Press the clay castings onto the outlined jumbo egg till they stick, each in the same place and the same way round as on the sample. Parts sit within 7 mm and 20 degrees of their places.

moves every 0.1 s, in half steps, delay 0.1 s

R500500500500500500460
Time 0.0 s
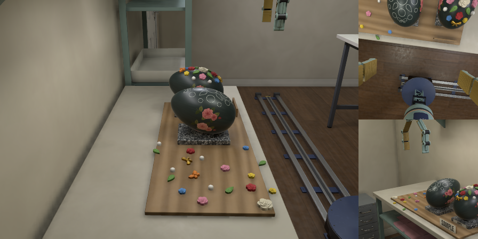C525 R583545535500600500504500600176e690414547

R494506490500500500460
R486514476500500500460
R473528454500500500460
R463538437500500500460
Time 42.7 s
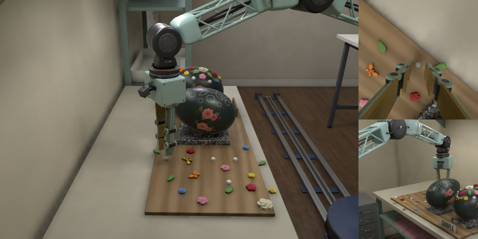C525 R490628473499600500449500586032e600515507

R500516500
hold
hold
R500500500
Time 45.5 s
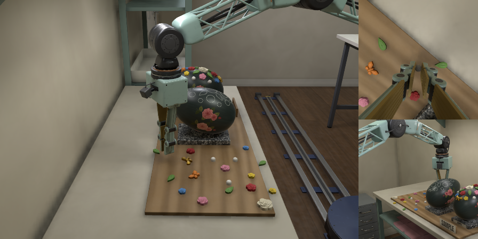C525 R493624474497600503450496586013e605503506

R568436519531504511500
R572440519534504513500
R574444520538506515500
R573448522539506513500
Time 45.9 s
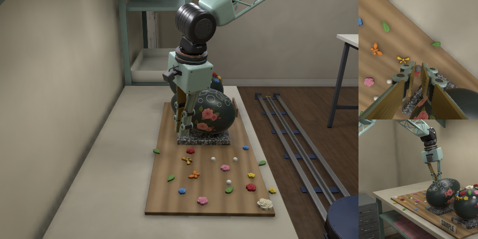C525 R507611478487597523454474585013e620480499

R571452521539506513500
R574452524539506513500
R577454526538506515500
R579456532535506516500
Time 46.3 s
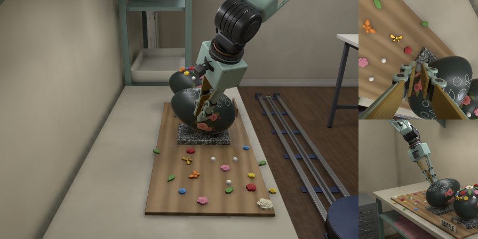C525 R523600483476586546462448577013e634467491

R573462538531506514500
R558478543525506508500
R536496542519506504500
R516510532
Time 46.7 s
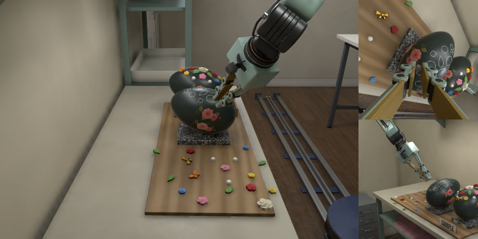C525 R537594491469573561469431566013e642460488

R501514519
R497512510
hold
hold
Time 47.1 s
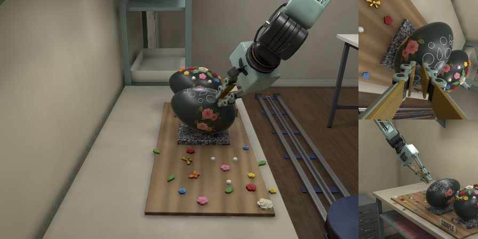C525 R538596494471571564470430565013e641462488

hold
R497506505
R496510511
R495512513
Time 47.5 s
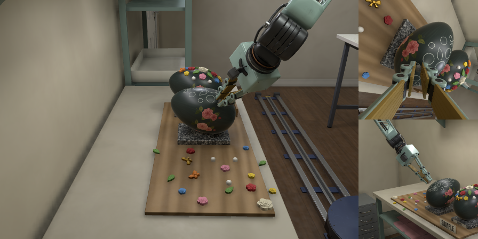C525 R538597495471571564470430565013e640462489

R495510509
R497506505
R497504505
R497506505
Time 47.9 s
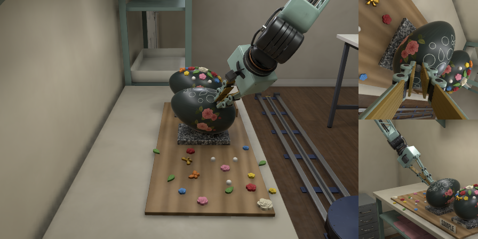C525 R537599497471571564470430564013e639463489

R496510507
R496510507
hold
R496510507500500500500
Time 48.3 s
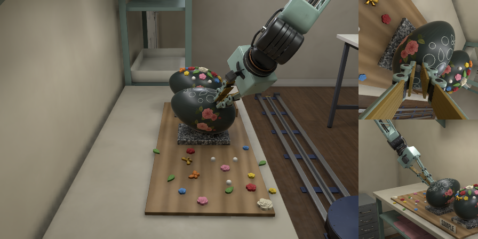C525 R537599497471571564470429564013e639463489

hold
hold
R497508505500500500510
R496508507500500500505
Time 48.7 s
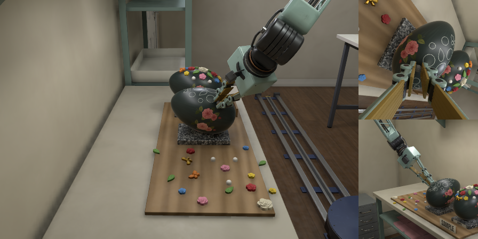C525 R537599497470570565471429564014e639463489

hold
hold
hold
R500506504498500499500
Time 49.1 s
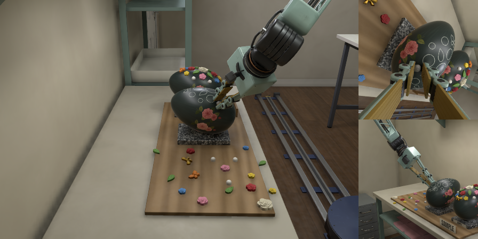C525 R536599497470570565471429564019e639464489

hold
hold
hold
hold
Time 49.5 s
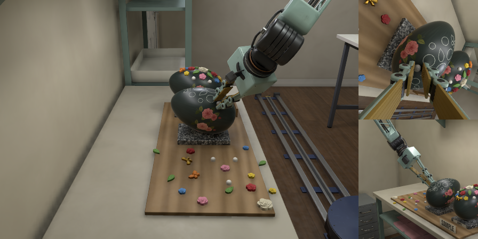C525 R537599497470570564470429564019e639463489

hold
R500500500
R503496495498500499505
R503494495
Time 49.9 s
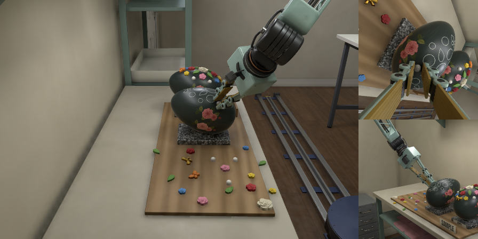C525 R537599497470571564470429564020e639463489

R502496497500500500500
hold
R500500500
hold
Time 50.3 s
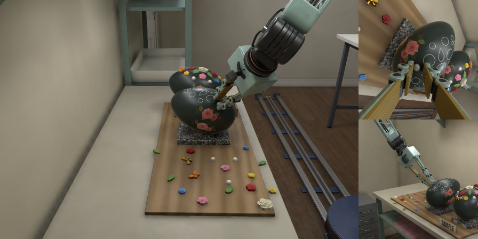C525 R537599497470571564470429564024e640463489

hold
hold
hold
R500500500500500500487
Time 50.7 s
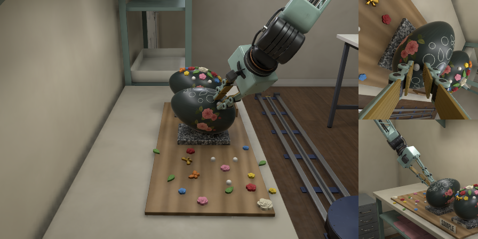C525 R537599497470571564470429564024e640463489

hold
hold
R500500500500500500496
hold
R500500500500500500496
R500500500500500500505
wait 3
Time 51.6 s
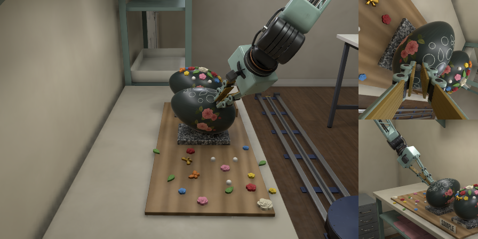C525 R537599497470571564470429564013e640463489

R504492493
R509480480
R502474464497500498500
R481482449491500495500
R452504447483502490500
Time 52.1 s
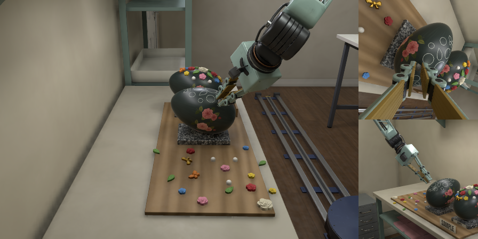C525 R537594491470572563469431565013e641462487

R428530453475502488500
R413550463466498487500
R412556472463496488500
R416552477460496489500
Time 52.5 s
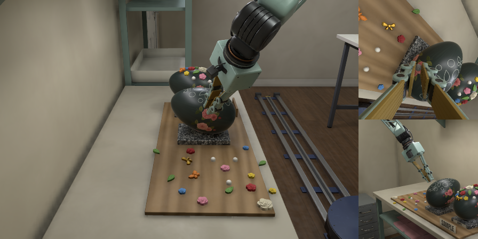C525 R522601482480585549464447577013e628475491

R420554479459498488500
R421558481459498488500
R420562483459498488500
R422568483463500488500
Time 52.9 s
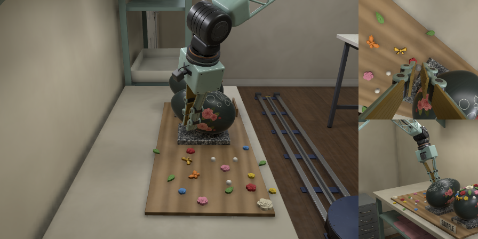C525 R506612477491596525459474588013e613492500

R427572483467500490500
R439576485472498493500
R458574492479500497500
R477566496487500499500
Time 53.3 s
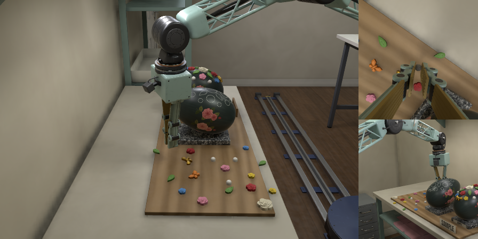C525 R492627473500600504458496591013e600516506

R491548499
R497528501
R500512500
R500504500499500502513
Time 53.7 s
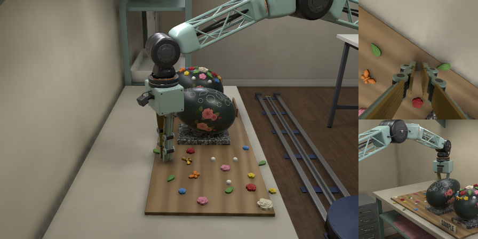C525 R490636473500600500458500591013e598519507

hold
hold
hold
hold
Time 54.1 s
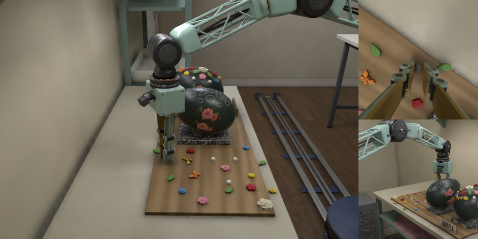C525 R490636473500600500458500591026e599519507

hold
hold
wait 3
R500484500
R500468500500498500505
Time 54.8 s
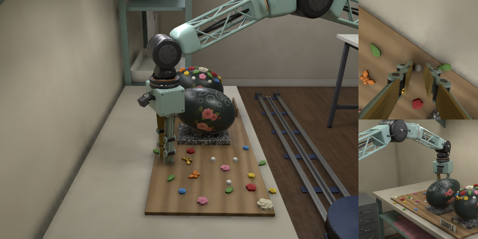C525 R490635473500600500458500591027e599518507

R500456500500490500500
R500460500500482500500
R500484500500486500500
R500508500501494498500
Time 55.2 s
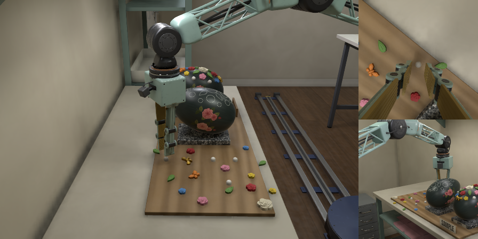C525 R490628473499600499450500587032e600514508

R500518500
hold
hold
hold
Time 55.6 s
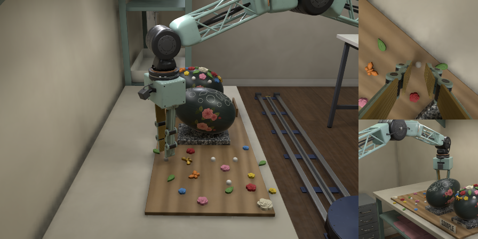C525 R490630473500600500449500586032e599516507

R498514499500500500494
R498522499
R498528499
R500520500
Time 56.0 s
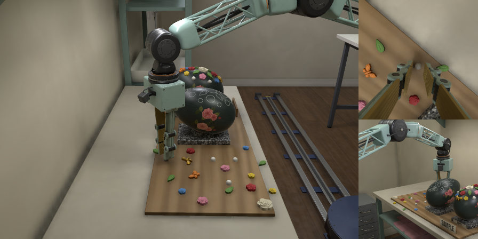C525 R490634473500600500449500586026e599519507

R500516500
R500512500
hold
hold
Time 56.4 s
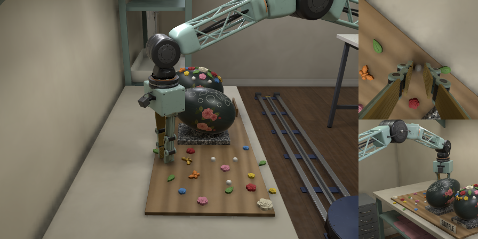C525 R490636473500600500449500586026e598520507

R500500500500500500485
hold
hold
hold
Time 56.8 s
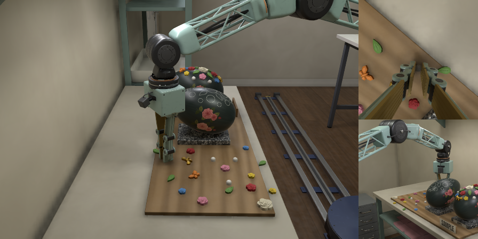C525 R490636473500600500449500586014e598520507

R500500500499500502495
hold
R500496500500500500500
R498482499
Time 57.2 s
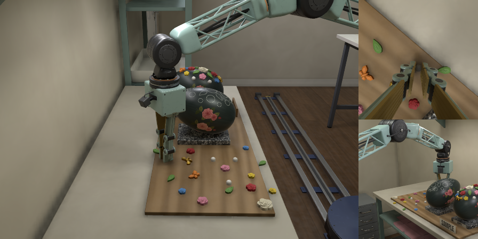C525 R490636473499600500449500586013e599519507

R502462501503500499500
R516438505505502503500
R533426507513502505500
R550422513520502509500
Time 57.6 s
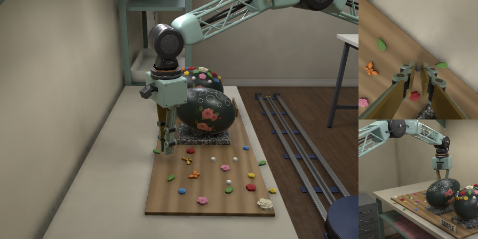C525 R493624474497600503450496587013e603507506

R562432517526504511500
R571438521532504512500
R574440520536504514500
R572448519539506513500
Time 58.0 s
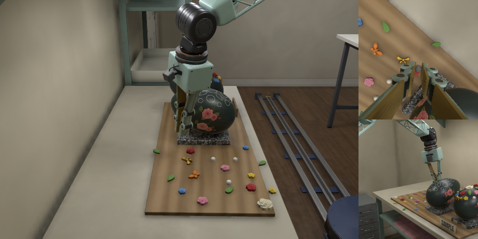C525 R507611478487597522454474585013e619482500

R571450521539506513500
R572454523539506513500
R575452525539506516500
R578454529537506517500
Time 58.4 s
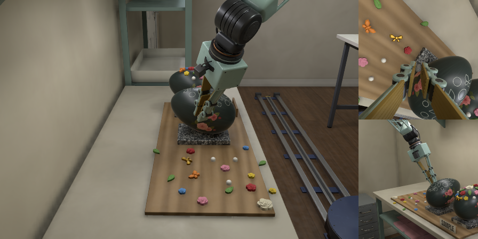C525 R523601483476585546462448576013e633468492

R579456535534506513500
R566468541529506510500
R548486542521506508500
R525506537512504503500
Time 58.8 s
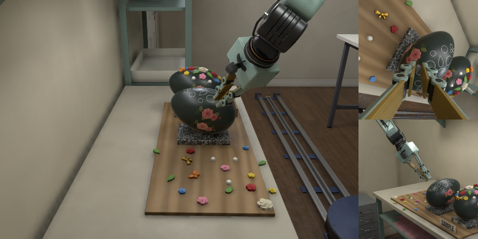C525 R537594490469573561470431566013e643460488

R505514526507504500500
R496514514
hold
hold
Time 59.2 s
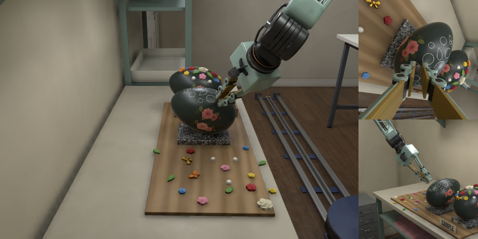C525 R538596494471571564471429564013e641462488

R499506506
R496512511
R493512512
R495510509
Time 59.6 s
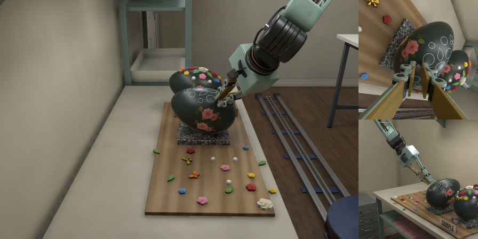C525 R537598496470571564471429564013e640463489

R497506505
R499506506
R499506506
R496508507
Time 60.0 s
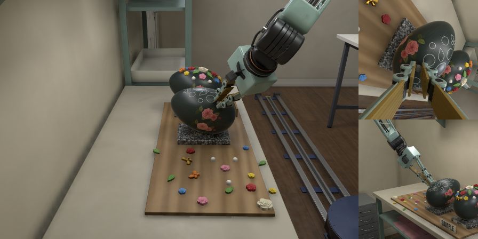C525 R537599497470571564471429564013e639463489

R496508507
R496508507
hold
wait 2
R496508507500500500510
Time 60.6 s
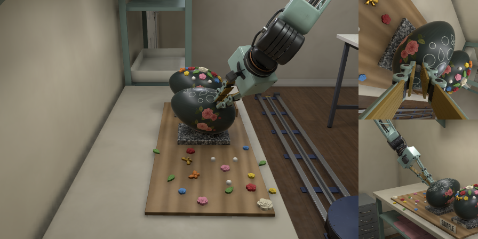C525 R537599497470571564471429564013e639463489

R496508507500500500505
hold
hold
hold
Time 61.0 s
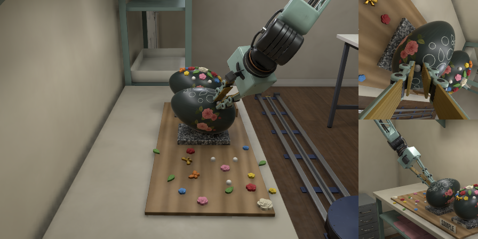C525 R537599497470570564471429564019e639463489

hold
hold
hold
hold
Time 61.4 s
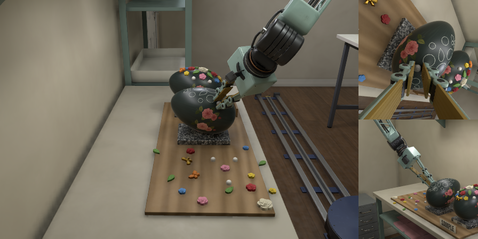C525 R537599497470570564471429564019e639463489

R500500500
R502496497498500499505
R503494495
hold
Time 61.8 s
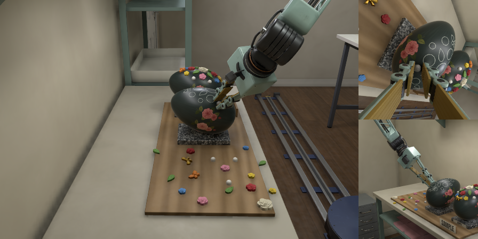C525 R537599497470571564471429564020e639463489

hold
hold
hold
hold
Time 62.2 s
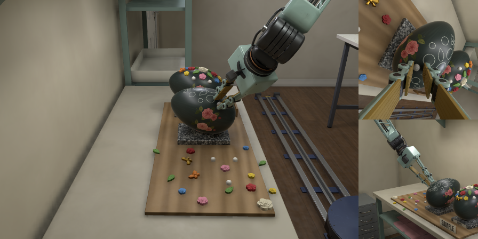C525 R537599497470571564470429564024e640463489

hold
R500500500500500500487
hold
hold
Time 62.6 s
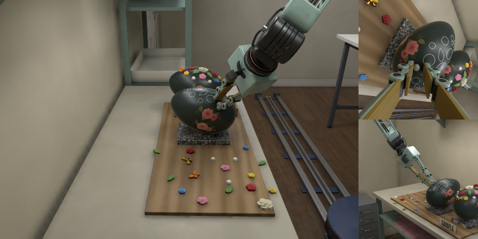C525 R537599497470571564470429564023e640463489

hold
R500500500500500500496
hold
R500500500500500500496
R500500500500500500505
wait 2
R504492493
R508480482
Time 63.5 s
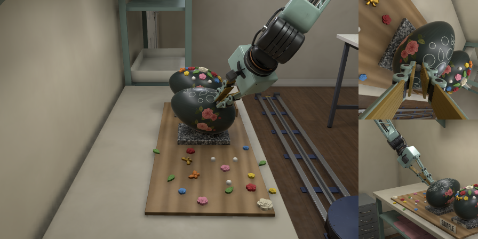C525 R537599497470571564470429564013e640462489

R502474464498500499500
R482482448491500495500
R453504445484500491500
R427530455475500488500
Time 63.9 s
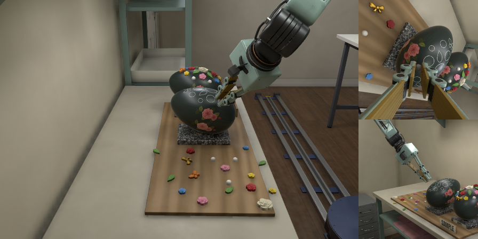C525 R535594488472574561469433567013e639464487

R412550465467500485500
R412554472461498487500
R417554475459496488500
R422552480459496488500
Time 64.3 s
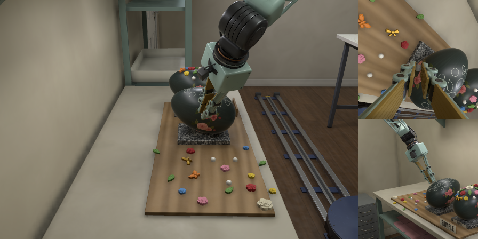C525 R518604480483588543463453580013e625478493

R421558481460498489500
R420562483460500489500
R421568481462498490500
R427574483465498489500
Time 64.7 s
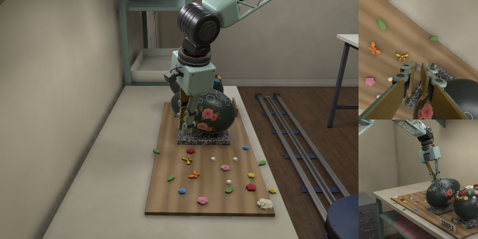C525 R500618475495599516459484590013e609498502

R439574485470500492500
R458574492479500497500
R477564496488500500500
R491548499
